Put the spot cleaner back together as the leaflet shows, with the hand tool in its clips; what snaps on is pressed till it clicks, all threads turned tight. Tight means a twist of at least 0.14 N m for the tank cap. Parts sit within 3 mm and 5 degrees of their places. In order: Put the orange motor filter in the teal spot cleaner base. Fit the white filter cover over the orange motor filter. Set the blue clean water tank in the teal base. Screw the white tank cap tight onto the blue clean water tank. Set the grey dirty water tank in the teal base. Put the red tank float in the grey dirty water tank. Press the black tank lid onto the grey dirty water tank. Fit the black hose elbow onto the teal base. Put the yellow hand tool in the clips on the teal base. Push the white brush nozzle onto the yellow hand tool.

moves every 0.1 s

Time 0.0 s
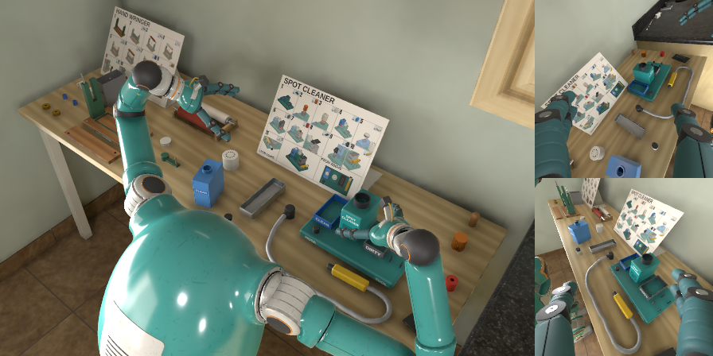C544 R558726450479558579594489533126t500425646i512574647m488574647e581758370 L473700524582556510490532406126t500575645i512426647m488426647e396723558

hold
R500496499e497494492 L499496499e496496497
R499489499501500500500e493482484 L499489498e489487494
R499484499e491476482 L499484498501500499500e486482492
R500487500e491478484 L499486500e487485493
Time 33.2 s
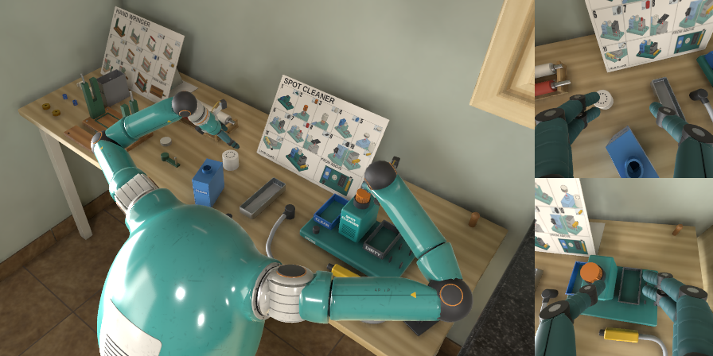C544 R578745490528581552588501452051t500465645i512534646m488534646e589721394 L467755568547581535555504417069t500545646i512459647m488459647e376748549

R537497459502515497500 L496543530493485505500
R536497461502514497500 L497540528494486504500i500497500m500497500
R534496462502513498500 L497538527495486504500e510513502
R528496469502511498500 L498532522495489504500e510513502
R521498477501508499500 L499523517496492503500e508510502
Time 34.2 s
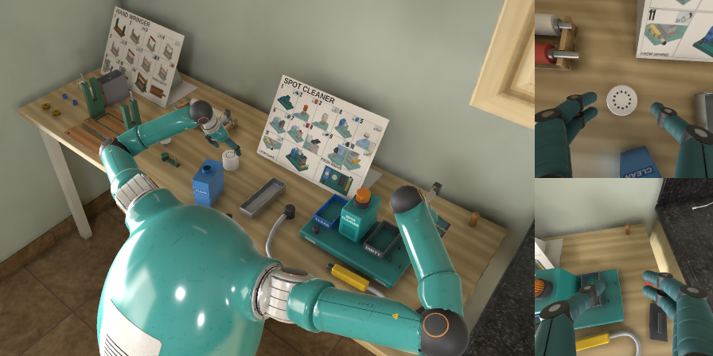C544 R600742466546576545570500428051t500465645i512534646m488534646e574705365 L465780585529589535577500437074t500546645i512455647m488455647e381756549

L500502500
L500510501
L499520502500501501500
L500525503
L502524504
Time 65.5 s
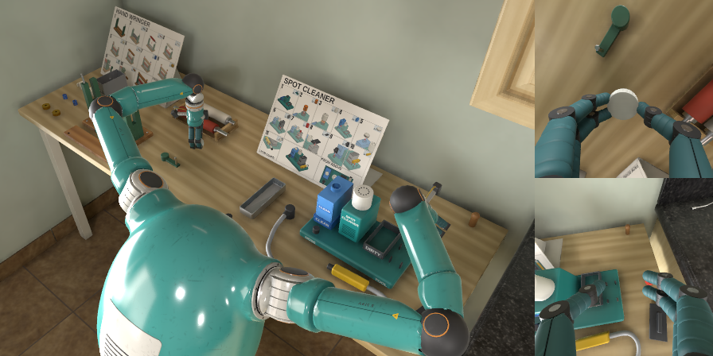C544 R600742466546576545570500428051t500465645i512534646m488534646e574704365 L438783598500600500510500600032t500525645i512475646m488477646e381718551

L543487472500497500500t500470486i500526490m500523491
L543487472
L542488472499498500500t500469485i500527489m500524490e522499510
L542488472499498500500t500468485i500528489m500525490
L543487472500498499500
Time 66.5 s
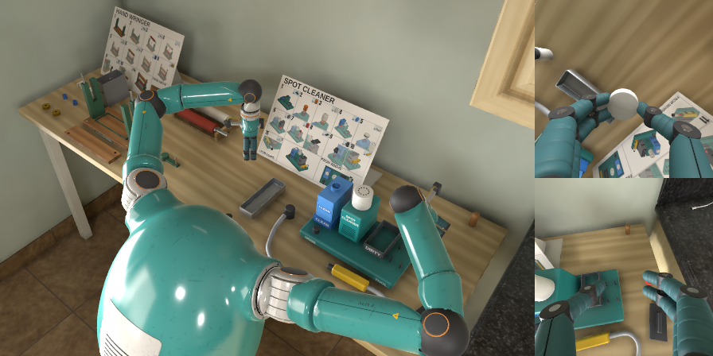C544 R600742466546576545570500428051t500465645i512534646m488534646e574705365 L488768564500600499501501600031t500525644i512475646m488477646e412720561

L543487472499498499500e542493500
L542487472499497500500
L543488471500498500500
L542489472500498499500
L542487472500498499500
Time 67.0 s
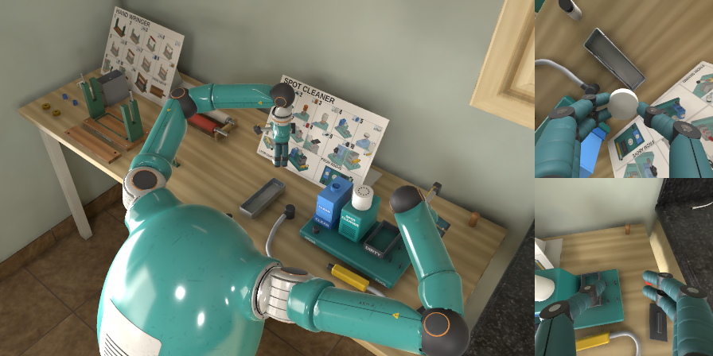C544 R600742466546576545570500428051t500465645i512534646m488534646e574704365 L511761548501600498497502600031t500525644i512475646m488477646e436716559

L542487471500498500500
L542487471500498500500
L542487472501498499500
L542488472501498499500
L542489472500497499500
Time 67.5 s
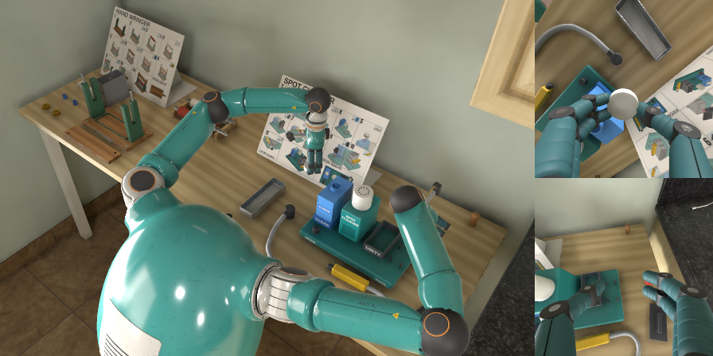C544 R600742466546576545570500428051t500465645i512534646m488534646e574704365 L535754532501600499492502600031t500525644i512475646m488477646e461712548

L541492472
L538497474500498500500
L527507482500498500500
L516515490500498499500
L507511496
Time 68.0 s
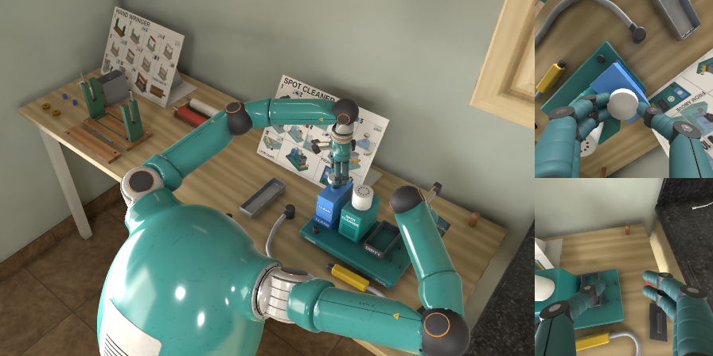C544 R600742466546576545570500428051t500465645i512534646m488534646e574704365 L550756522500600498489502599031t500525644i512475646m488477646e477712534

L501503499
hold
hold
L500501500501500499500
L500503499503500497500
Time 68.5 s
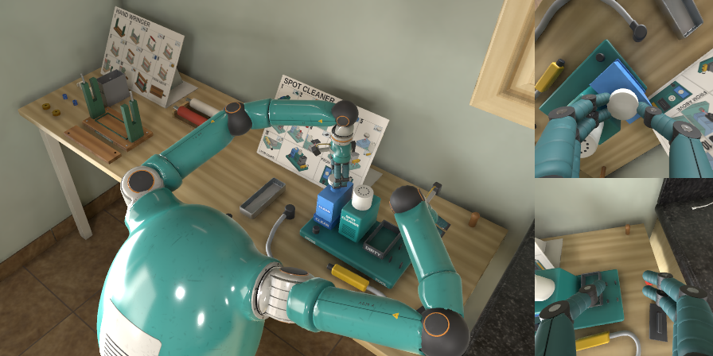C544 R600742466546576545570500429051t500465645i512534646m488534646e574704365 L550757522502600499488501599031t500525644i512475646m488477646e477712534

L499504498506500496500
L499505497508500495500
L500505497508500494500
L500505498506500495500
L500505499
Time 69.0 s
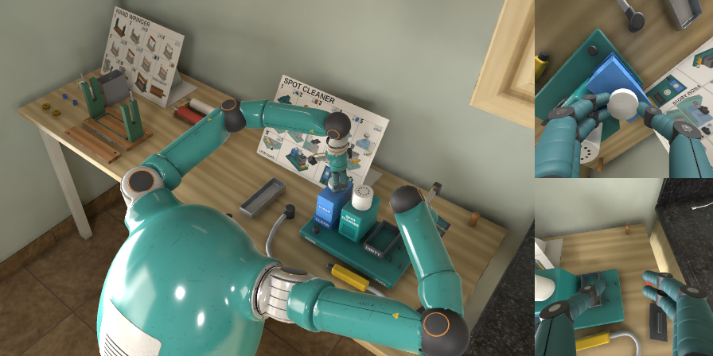C544 R600742466546576545570500429051t500465645i512534646m488534646e574704365 L550760521511599512488490599031t500525644i512475646m488477646e474712537

L501504500
L501503501i500529488
L502502502
L502501503
L502501503499500502500
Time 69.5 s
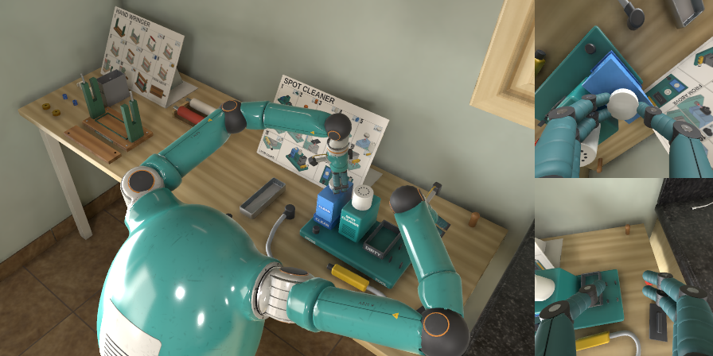C544 R600742466546576545570500428051t500465645i512534646m488534646e574704365 L551761521511599512488490599031t500525644i512475646m488477646e474713537

L501501502495500504500
L501501501493500505500
L501502501492500506500
L500503500494500506500
L500505500497500503500
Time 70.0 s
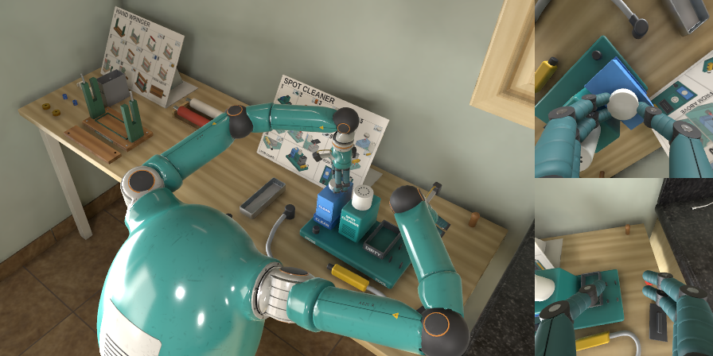C544 R600742466546576545570500428051t500465645i512534646m488534646e574704365 L551763522501600500488500599031t500525644i512475646m488477646e478715534

L500504499
L500502500
hold
hold
L500502500501502500500
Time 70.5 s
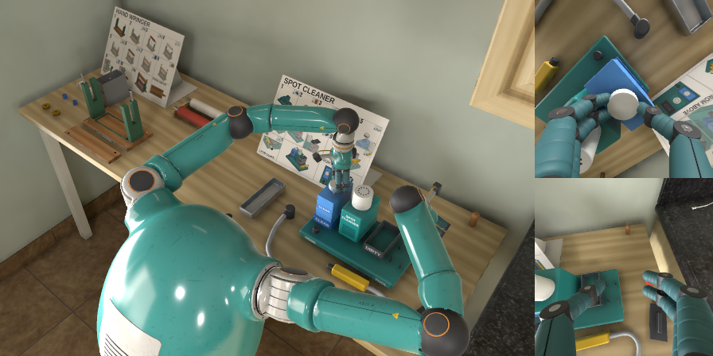C544 R600742466546576545570500429051t500465645i512534646m488534646e574704365 L551763522501600499489501599031t500525645i512475646m488478646e478715534

L500502500501506500500
L500502500501522500500
L500502499501540501500
L499502499501549501500
L499502499501553500500
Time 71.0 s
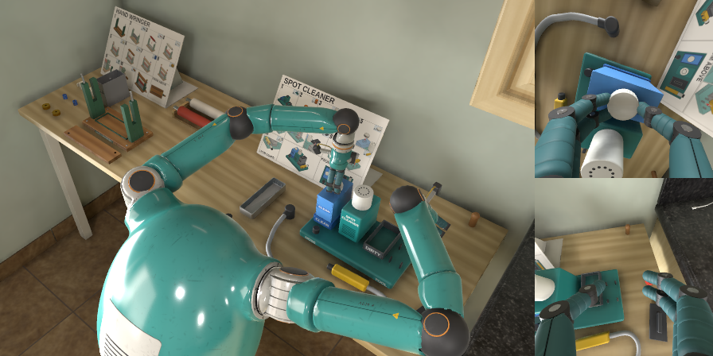C544 R600742466546576545570500429051t500465645i512534646m488534646e574704365 L551763521501600499548500588031t500525645i512475646m488478646e478716534

L499502499501553500500
L499502499501553500500
L499503499501554500500
L499503500501553500500
L499502500501553500500
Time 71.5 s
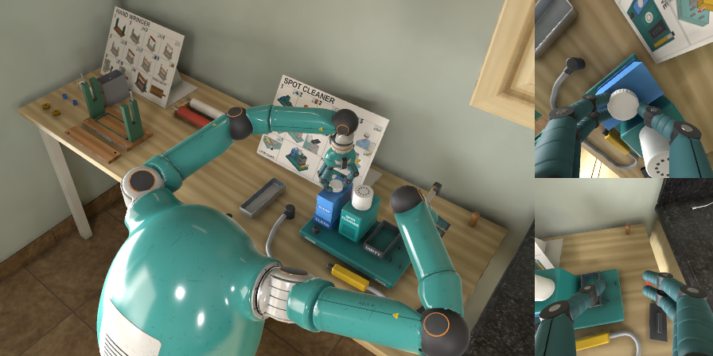C544 R600742466546576545570500429051t500465645i512534646m488534646e574704365 L551763521502600499600498507031t500525645i512475646m488478646e478717535

L499502500501553500500
L498502500500553500500
L498502501500553500500
L499502501500554500500
L499502501500554500500
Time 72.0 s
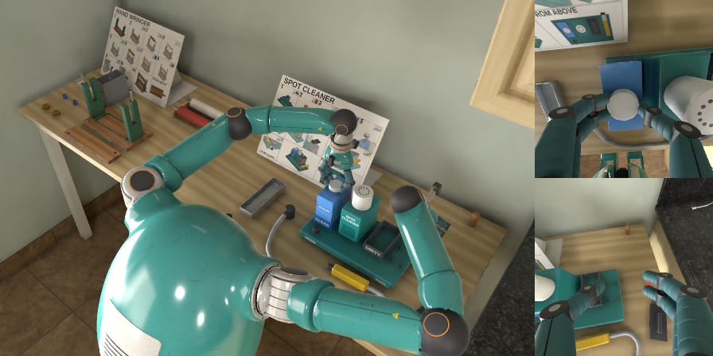C544 R600742466546576545570500429051t500465645i512534646m488534646e574704365 L550764521502600499568498426031t500525645i512475646m488478646e477717535

L499503501500554500500
L499502501500553500500
L499502502500553500500
L500502502500553501500
L500502502500553501500
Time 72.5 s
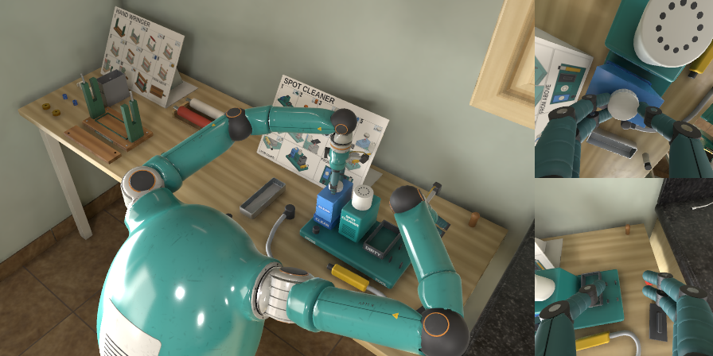C544 R599742466546576545570500429051t500465645i512534646m488534646e574704365 L550764521501600499474499403031t500525645i512475646m488478646e477718536

L500502501500553500500
L500502502500554500500
L500502502500553501500
L501502501500553501500
L501502501500549501500
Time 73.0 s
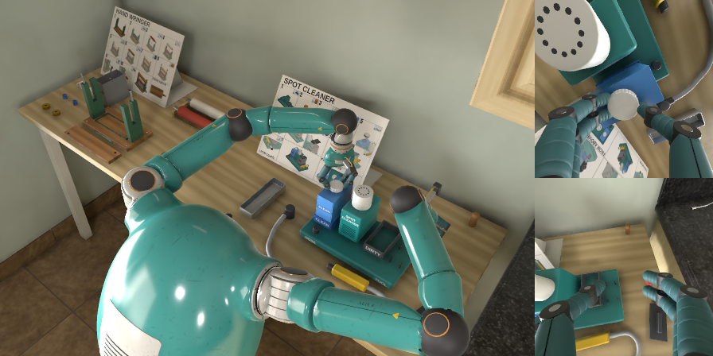C544 R600742466546576545570500429051t500465645i512534646m488534646e574704365 L550764522501600499405501469031t500525645i512475646m488478646e477718535

L500502501500532501500
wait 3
Lt500483494i500515496m500513496
Lt500501500i500501500m500501500
Lt500501500i500499500m500499500
Lt500502500i500498500m500498500
Lt500503500i500497500m500497500
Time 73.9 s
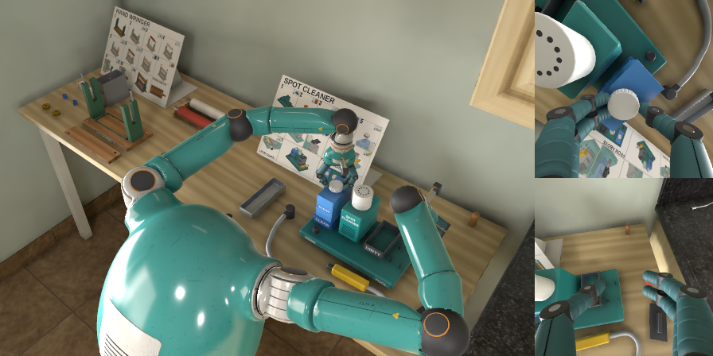C544 R600742466546576545570500429051t500465645i512534646m488534646e574704365 L550764522501600499400501496035t500527645i512473646m488476646e478719535

Lt500505500i500495500m500493500
Lt500505500i500495500m500492500
Lm500494500
Li500499501m500498501
Lt500501501
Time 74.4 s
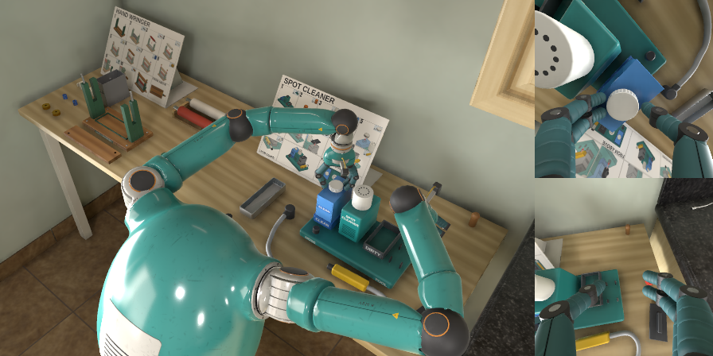C544 R600742466546576545570500429051t500465645i512534646m488534646e574704365 L550764522501600499400501496048t500533645i512468646m488468646e478719535

L500499500500487500500
L500496499500464500500
L499494499500448499500
L499494499500443499500
L499495499499443499500
